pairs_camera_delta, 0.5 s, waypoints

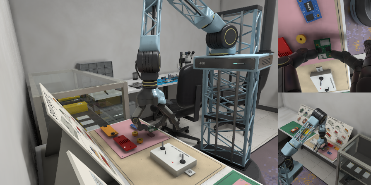R 52 151 724, 5 97 24, 96 -11 24, 30, tips 0 -29 158, 30 108 169, 0 25 160, -30 108 169. Camera 357, -6 -97 -24

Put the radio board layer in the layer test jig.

position x=+1 y=-17 z=-12 grip=-15 thumb thumb_x=+0 thumb_y=+2 thumb_z=-1 index index_x=+0 index_y=+0 index_z=+0 middle middle_x=+0 middle_y=-3 middle_z=-1 ring ring_x=+0 ring_y=+0 ring_z=+0
